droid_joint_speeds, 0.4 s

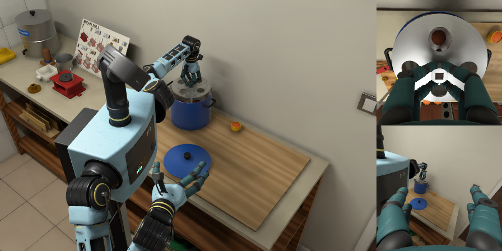R joints 24 38 15 135 129 -80 52, 294 -117 592, -7 99 -10, 96 10 27, 112, tips 19 -66 131, 19 66 131, -19 66 131, -19 -66 131. L joints -56 44 86 69 -120 99 -86, 12 738 244, 0 -1 -100, 95 -31 0, 7, tips 19 12 130, 19 -12 130, -19 -8 130, -19 9 130. Torso joints 902. Base. Camera 554 -750 1363, -26 70 -66, 94 35 0

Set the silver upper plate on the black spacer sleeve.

[0.00, 0.00, 0.00, 0.00, 0.00, 0.00, 0.00, 0.00, 0.000, 0.000, 0.000, 0.000, 0.000, 0.000, 0.000, 0.000, 0.000, 0.000, 0.000, 0.000, 0.07, -0.08, -0.16, -0.02, -0.04, -0.20, -0.02, 1.00, 0.000, 0.000, 0.000, 0.000, 0.000, 0.000, 0.000, 0.000, 0.000, 0.000, 0.000, 0.000, 0.000, 0.000, 0.000, 0.000]
